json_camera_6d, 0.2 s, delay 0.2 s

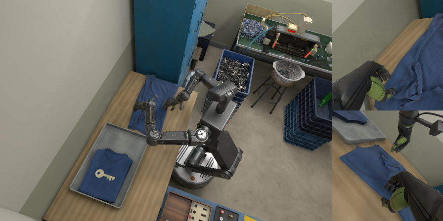R 24 -8 1913, -9 54 84, -99 -11 -4, 26, tips 15 26 124, 21 67 125, 4 67 125, -13 68 122, -28 70 109. L -214 -6 1863, -10 53 84, 82 52 -23, 30, tips 15 -24 124, 21 -69 125, 4 -69 125, -13 -70 122, -28 -72 110. Base. Camera 2490, 9 -53 -84
{"right": {"position": [0.024, -0.008, 1.913], "rotation": [-0.069, 0.837, -0.542, -0.993, -0.109, -0.042], "gripper": 0.026, "thumb": [0.015, 0.026, 0.124], "index": [0.021, 0.067, 0.125], "middle": [0.004, 0.067, 0.125], "ring": [-0.013, 0.068, 0.122], "little": [-0.028, 0.070, 0.109]}, "left": {"position": [-0.214, -0.006, 1.863], "rotation": [0.560, -0.672, 0.484, 0.823, 0.520, -0.230], "gripper": 0.030, "thumb": [0.015, -0.024, 0.124], "index": [0.021, -0.069, 0.125], "middle": [0.004, -0.069, 0.125], "ring": [-0.013, -0.070, 0.122], "little": [-0.028, -0.072, 0.110]}, "base": [0.000, 0.000, 0.000]}

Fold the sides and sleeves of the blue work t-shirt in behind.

{"right": {"position": [0.040, -0.004, 1.913], "rotation": [-0.071, 0.837, -0.542, -0.993, -0.110, -0.041], "gripper": 0.026, "thumb": [0.015, 0.026, 0.124], "index": [0.021, 0.068, 0.125], "middle": [0.004, 0.067, 0.125], "ring": [-0.013, 0.068, 0.122], "little": [-0.028, 0.070, 0.109]}, "left": {"position": [-0.195, 0.007, 1.880], "rotation": [0.471, -0.721, 0.508, 0.876, 0.451, -0.173], "gripper": 0.015, "thumb": [0.016, -0.037, 0.122], "index": [0.021, -0.062, 0.124], "middle": [0.004, -0.065, 0.124], "ring": [-0.013, -0.066, 0.122], "little": [-0.028, -0.067, 0.110]}, "base": [0.000, 0.000, 0.000]}
